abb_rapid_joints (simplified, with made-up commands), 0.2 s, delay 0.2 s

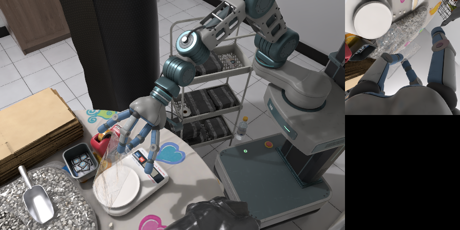R joints 61 -75 32 95 -14 -6 -10, 737 93 213, 75 44 -50, 43 25 87, 0, tips 0 -10 160, 97 0 156, 0 7 158, -97 0 156. Torso joints 514. Camera 726 522 824, -19 -62 -76, -96 29 -1
MoveAbsJ [60.6,-75.0,32.5,94.9,-14.2,-6.4,-9.9], v10, fine, tool0;
g_MoveTo 0.0;
Set_thumb [0.0,-10.1,159.8];
Set_index [97.4,0.0,156.0];
Set_middle [0.0,7.3,158.4];
Set_ring [-96.9,0.0,155.7];
Set_torso [513.8];

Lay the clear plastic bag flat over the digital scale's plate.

MoveAbsJ [64.9,-77.9,34.4,102.0,-15.7,-14.8,-13.1], v150, fine, tool0;
Set_thumb [0.0,1.9,153.7];
Set_index [97.3,0.0,156.1];
Set_middle [0.0,-4.6,152.3];
Set_ring [-97.0,0.0,155.7];
